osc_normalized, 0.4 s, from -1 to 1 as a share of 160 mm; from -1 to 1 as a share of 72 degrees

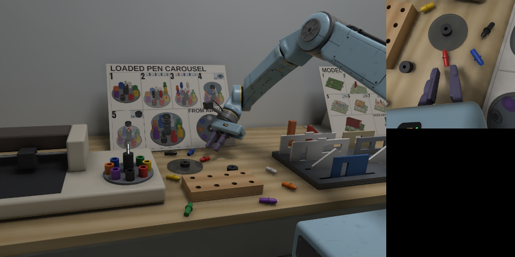R 611 229 42, -37 64 -68, 87 50 0, 21. Camera -221 527 358, 92 -27 -29, -27 -96 4

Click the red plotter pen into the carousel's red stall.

[-0.066, 0.084, -0.135, 0.000, 0.000, -0.007, 0.41]
